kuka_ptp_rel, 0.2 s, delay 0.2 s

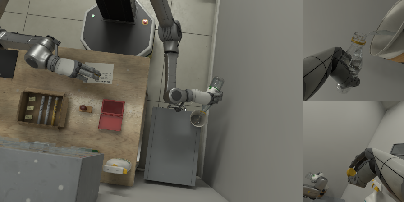R joints 53 42 -55 124 44 -17 30, 545 106 453, 14 77 -62, 20 59 78, 23, tips 15 29 134, 26 70 135, 7 68 135, -11 46 60. L joints 16 23 2 67 -53 -94 63, 499 647 120, -44 57 -69, -28 -82 -50, 38, tips 14 -21 134, 25 -71 134, 7 -79 136, -11 -84 131. Torso joints 671. Camera 777 378 1495, -15 -3 -99, -13 99 -1

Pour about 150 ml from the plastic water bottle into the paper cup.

R: GRIP(8.6)
L: PTP_REL {A1 -0.03, A2 0.09, A3 -0.22, A4 -0.09, A5 -0.32, A6 -0.19, A7 -0.16}
L: GRIP(23.4)
